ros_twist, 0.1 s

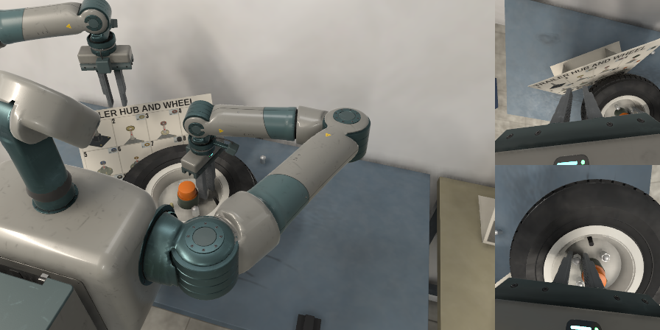R 451 -80 158, 0 0 -100, -97 26 0, 25. L 560 220 323, 0 0 -100, 34 -94 0, 27. Base. Camera -279 -412 1086, 67 20 -72, 29 -96 1

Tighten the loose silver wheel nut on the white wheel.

right_twist: {linear: {x: 0.004, y: -0.002, z: -0.004}, angular: {x: -0.01, y: 0.01, z: 0.52}}
right_gripper: {position: 0.033}
left_twist: {linear: {x: 0.000, y: 0.000, z: 0.000}, angular: {x: 0.00, y: 0.00, z: 0.00}}
left_gripper: {position: 0.027}
cmd_vel: {linear: {x: 0.000, y: 0.000}, angular: {z: 0.00}}
